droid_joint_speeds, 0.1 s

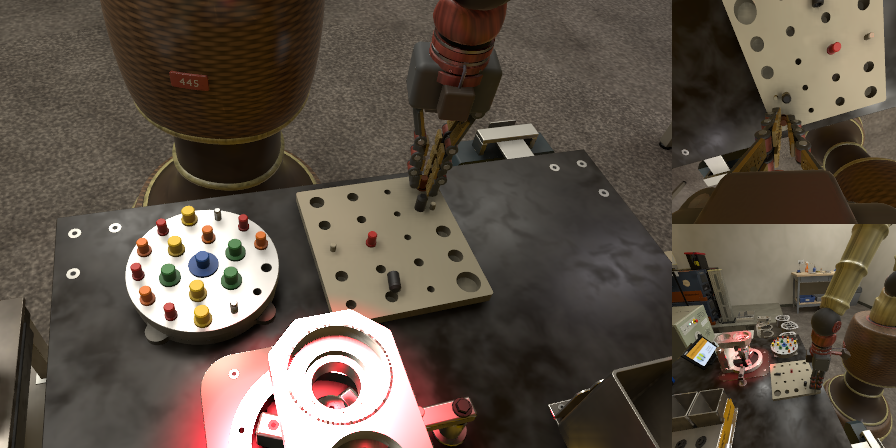R joints -46 18 41 94 0 27 40, 384 368 40, 0 0 -100, 10 -100 0, 9. Torso joints 143. Base. Camera 920 265 547, -65 0 -76, -10 99 8

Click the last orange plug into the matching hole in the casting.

[0.00, -0.08, -0.04, 0.04, 0.00, 0.08, 0.00, 1.00, 0.000, 0.000, 0.000, 0.00]
